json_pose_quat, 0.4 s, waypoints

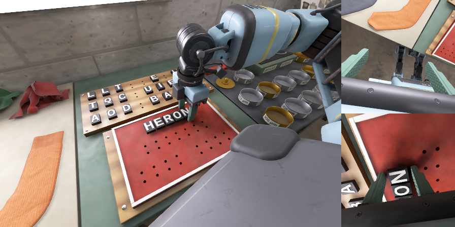R 426 -277 842, 0 0 -100, -98 19 0, 50. L 378 210 1134, 0 0 -100, 0 -100 0, 110. Base. Head -38 48. Camera 216 -48 1171, 53 -41 -74, -61 -79 0
{"right": {"position": [0.426, -0.277, 0.842], "rotation": [0.000, -0.637, 0.771, -0.002], "gripper": 0.050}, "left": {"position": [0.378, 0.210, 1.134], "rotation": [0.001, 1.000, 0.000, 0.000], "gripper": 0.110}, "base": [0.000, 0.000, 0.000], "head": [-0.662, 0.838]}

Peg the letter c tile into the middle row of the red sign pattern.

{"right": {"position": [0.428, -0.275, 0.862]}}
